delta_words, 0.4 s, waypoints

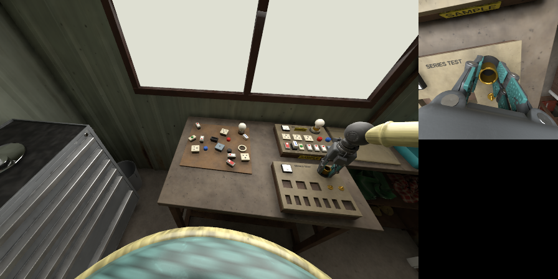R 550 618 419, 0 100 0, 85 0 -53, 31. Base. Camera 690, 0 71 71, 100 0 0

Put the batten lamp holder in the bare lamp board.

R left 1 up 3 away 1 tipaway 0 open 12 B500500500
